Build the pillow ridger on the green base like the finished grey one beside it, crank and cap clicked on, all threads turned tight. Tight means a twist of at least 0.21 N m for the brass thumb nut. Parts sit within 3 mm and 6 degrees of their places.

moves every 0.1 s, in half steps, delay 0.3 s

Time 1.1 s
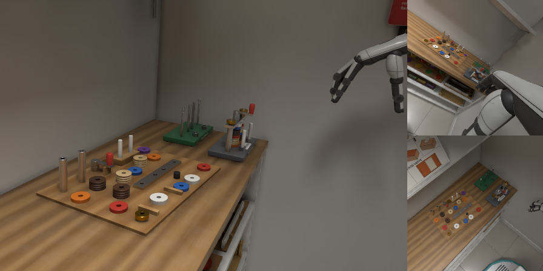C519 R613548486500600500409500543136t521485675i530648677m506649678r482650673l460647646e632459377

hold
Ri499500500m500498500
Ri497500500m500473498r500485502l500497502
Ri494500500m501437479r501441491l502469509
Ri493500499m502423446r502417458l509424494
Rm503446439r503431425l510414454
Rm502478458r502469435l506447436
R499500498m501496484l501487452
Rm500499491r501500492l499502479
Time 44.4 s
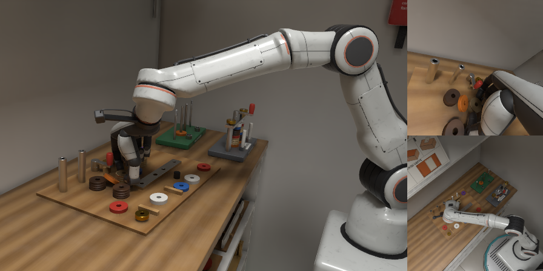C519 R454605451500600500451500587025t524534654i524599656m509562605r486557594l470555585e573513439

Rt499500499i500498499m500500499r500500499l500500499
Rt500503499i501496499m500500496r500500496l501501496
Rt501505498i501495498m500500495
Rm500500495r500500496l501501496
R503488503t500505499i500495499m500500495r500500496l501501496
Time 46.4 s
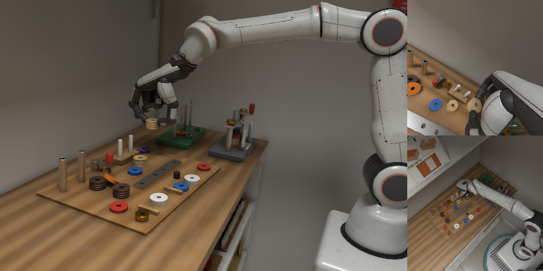C519 R467578492501600500408501540019t524539654i524594656m509564589r486561580l469559572e598502454

R525482574500464500500
R526484578499462499500
R529488581499462499500
R529490584500464500500
R530492588500464500500
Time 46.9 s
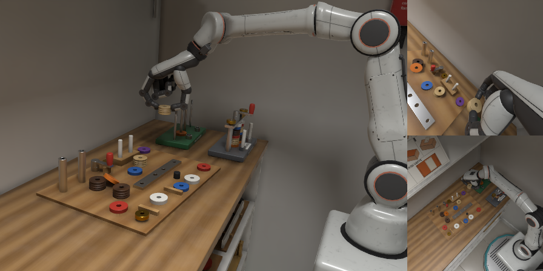C519 R472573510500600500400500509019t524539654i524594656m509564589r486561579l469559572e596503461

R533496594499466499500
R530502588499472499500
R524508569499482499500
R517510544
R510510523501498499500
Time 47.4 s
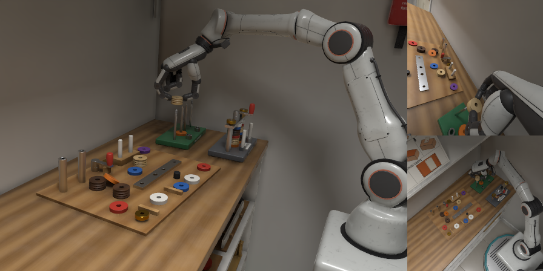C519 R480570534499600500403500474019t524539654i524594656m509564589r486561579l469559572e587512478

R505506509
hold
R501500499
hold
hold
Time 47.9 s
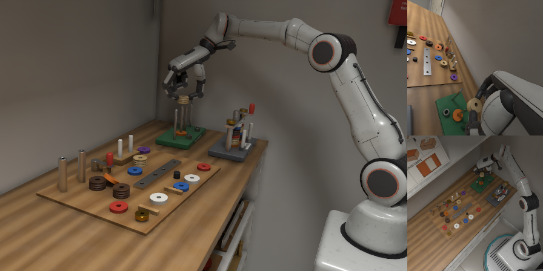C519 R483573546500600500406500465019t524539654i524594656m509564589r486561579l469559572e584518487

hold
hold
R500498494
hold
hold
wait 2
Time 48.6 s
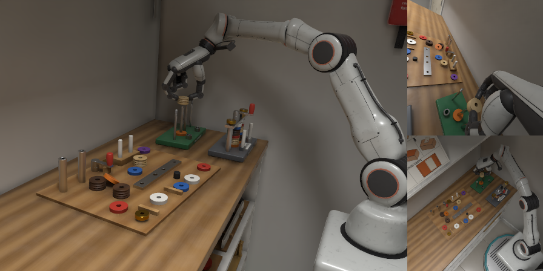C519 R483573545500600500406500466019t524539654i524594656m509564589r486561579l469559572e584518487

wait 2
R501506499
R501512499
R501514499
R503514497
R503526497
R501540499
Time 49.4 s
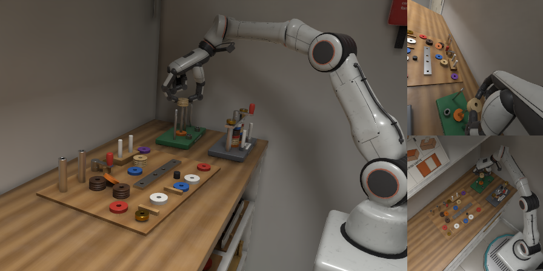C519 R483575545500600500406500466019t524539654i524594656m509564589r486561579l469559572e584518486

R501558499
R501566499
R501566499
R501560499
R501546499
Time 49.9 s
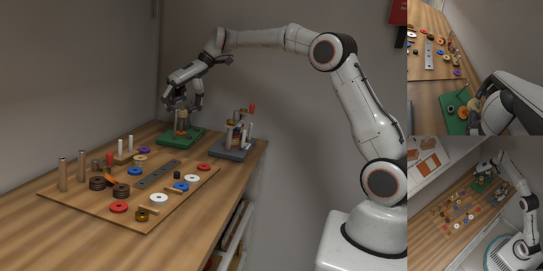C519 R483586545500600500406500466019t524539654i524594656m509564589r486561579l469559572e584517486

R501528499
R501510499
hold
hold
R501500499t500503499i500497499
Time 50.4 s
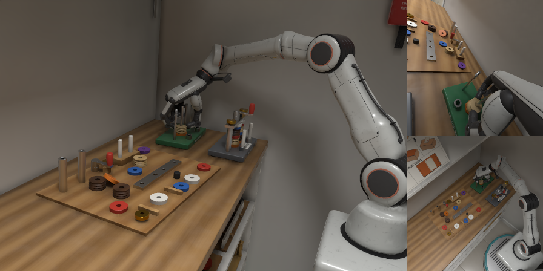C519 R483599545500600500406500466019t524539654i524594656m509564589r486561579l469559572e583518487

Rt500499500i500499500
R501502499i500501500
R501498499t500499500i500502500
R501482499t500498500i500503500
R501460499t500497500i500503500
R501430499
R503412497
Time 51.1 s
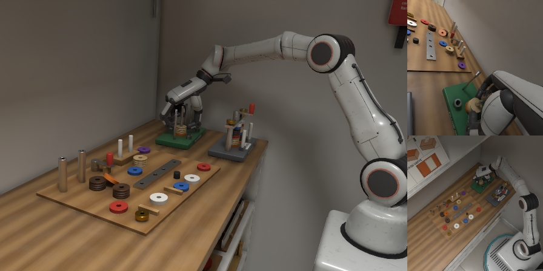C519 R483599545500600500406500466022t524537654i524596656m509564589r486561579l469559572e583518487

R505406488
R510416472m500499506r500497504l501498505
R520434442499498499500m500497510r500496505l500498505
R529456415m500498512r500498508l501498508
R533478401500498500500m500500509r500499505l501499506
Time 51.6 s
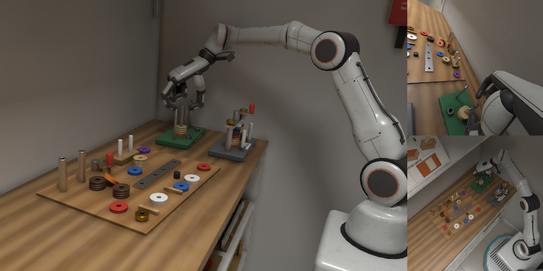C519 R484577542500600500406500466025t524534654i524598656m509563590r486560581l469559573e586515484

R534494400500496500500m500501506r500500504l500500504
R534508400499496499500m500500504r500500503l500500502
R533518401499496499500m500500502r500500503l500500502
R534528403m500500501r500500503
R534538406499496499500r500500503l501500502
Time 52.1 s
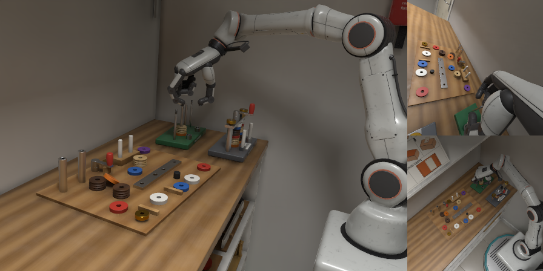C519 R492571519499600501407500464025t524534654i524598656m509562604r486558589l469556581e597505469

R531546411l501499501
R529556418497496500500l501499501
R527566428
R521572439
R515566460500498500500
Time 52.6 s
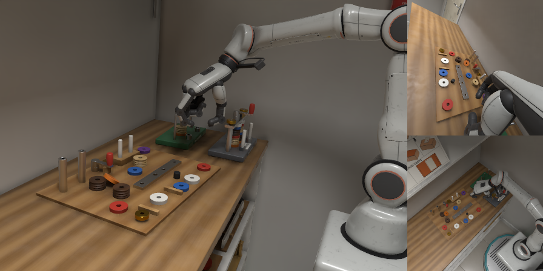C519 R501582493500600501408500461025t524534654i524598656m509562605r486557593l470556584e611499454

R508550479
R505534490
R503520497
hold
R501500501
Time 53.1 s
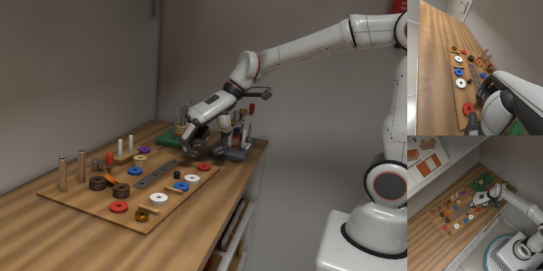C519 R505599482500600501409500459025t524534654i524598656m509562605r486557593l470555585e616499449

hold
hold
hold
hold
hold
hold
R501500501
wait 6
R503508500
R503518500
R501526501
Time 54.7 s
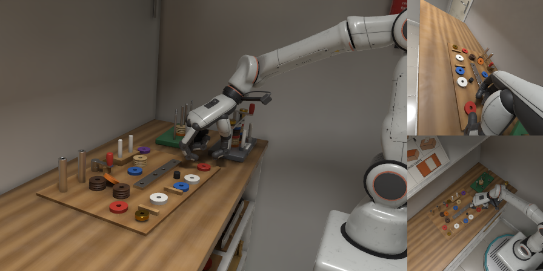C519 R505601482500600500409500459025t524534654i524598656m509562605r486557593l470555585e615499450

R501528501
R501524501
R503514500
R503506500
hold
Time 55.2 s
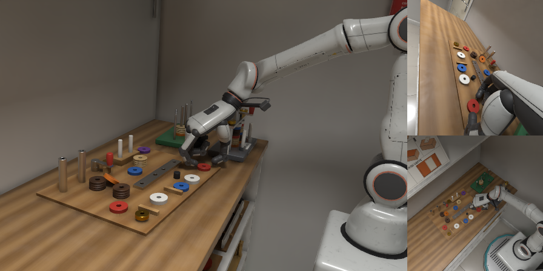C519 R505606482500600500409500459025t524534654i524598656m509562605r486557593l470555585e613499451

Ri499501501
hold
Rt500504500i500498501
Rt500506500i500496501
hold
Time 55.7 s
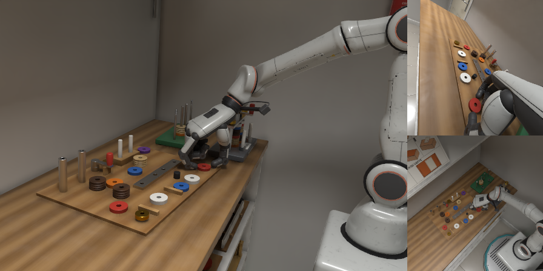C519 R505608482500600500409500459025t524534654i524598656m509562605r486557593l470555585e613499452

Ri500496500
Rt500498500i500499500
Rt500500499i500498499m500500498r500500499l500500498
Rt500503499i500496499m500499495r500500496l501500496
Rt501505498i501495499
R503498500t501505499i501495499m500500495r500500496l501501496
R503484500m500500495r500500496l501501496
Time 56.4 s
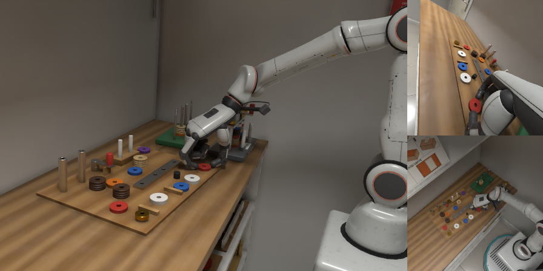C519 R505608482500600500409500459019t524538654i524595655m509562604r486557593l470555583e613499452

R501464501t500505499r500500496
R498436510i500495499m500500496r500501496l500501497
R495416518t500506498m500500496r499501496l500501497
R490408531m500500496r499501496l500501497
R486410544499500499500t501506498i501495499m500501496r499501496l500501497
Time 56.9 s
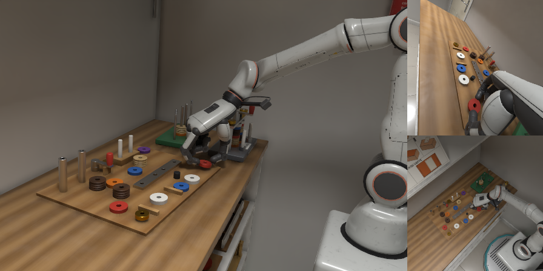C519 R505603482500600500409500459017t524539654i525593655m509561596r486557586l471556577e614499451

R481416560
R476428572m500502498r500502498l500501498
R474446582
R470460590
R469472597m500501499r499502499
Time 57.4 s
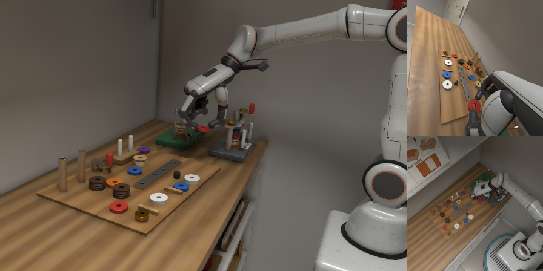C519 R500577496500600500409500459017t524540655i525593656m509563590r486559580l469559573e611499454

R469486597
R469498597
R467506601
R469514594
R472518589
